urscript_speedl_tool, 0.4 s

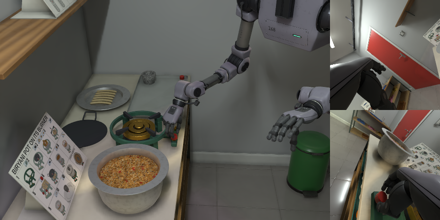R 8 1048 1551, -2 100 1, -59 0 -81, 29, tips 16 23 124, 22 67 124, 5 67 123, -12 43 55, -28 40 51. L 348 722 1000, -40 74 -54, 72 62 32, 96, tips 15 12 123, 26 -105 124, 5 -106 125, -16 -106 122, -40 -102 103. Base. Camera 1122, -2 51 86, 100 4 0

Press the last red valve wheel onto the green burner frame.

speedl(in_tool([0.052, -0.036, -0.125, -0.08, -0.11, -0.01]), a=5) # right
rq_move(134) # right
set_thumb([-0.003, -0.012, 0.000]) # right
set_index([0.003, 0.024, 0.003]) # right
set_middle([0.000, 0.027, 0.006]) # right
set_ring([0.000, -0.007, 0.023]) # right
set_little([0.000, -0.005, 0.020]) # right
speedl(in_tool([0.000, 0.000, 0.000, 0.00, 0.00, 0.00]), a=5) # left
rq_move(0) # left
set_thumb([0.000, 0.000, 0.000]) # left
set_index([0.000, 0.000, 0.000]) # left
set_middle([0.000, 0.000, 0.000]) # left
set_ring([0.000, 0.000, 0.000]) # left
set_little([0.000, 0.000, 0.000]) # left
set_base([0.000, 0.000, 0.000])
